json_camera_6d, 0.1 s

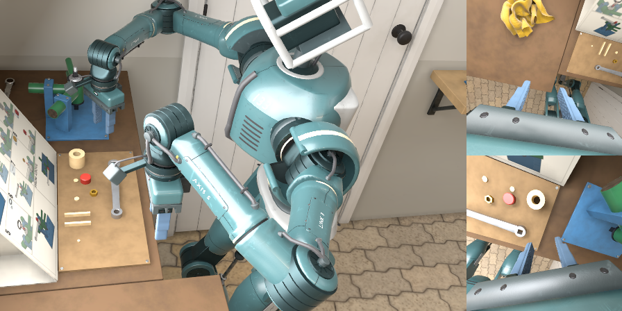R -338 -83 1477, -15 75 65, -70 -54 46, 43. L -132 112 998, -16 75 64, -23 -66 71, 56. Base. Camera 1040, 16 -75 -64
{"right": {"position": [-0.338, -0.083, 1.477], "rotation": [-0.696, 0.384, -0.606, -0.701, -0.543, 0.462], "gripper": 0.043}, "left": {"position": [-0.132, 0.112, 0.998], "rotation": [-0.959, 0.035, -0.280, -0.232, -0.663, 0.712], "gripper": 0.056}, "base": [0.000, 0.000, 0.000]}

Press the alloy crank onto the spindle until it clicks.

{"right": {"position": [-0.322, -0.046, 1.471], "rotation": [-0.293, 0.590, -0.752, -0.945, -0.300, 0.133], "gripper": 0.043}, "left": {"position": [-0.132, 0.112, 0.998], "rotation": [-0.959, 0.035, -0.280, -0.232, -0.663, 0.712], "gripper": 0.056}, "base": [0.000, 0.000, 0.000]}
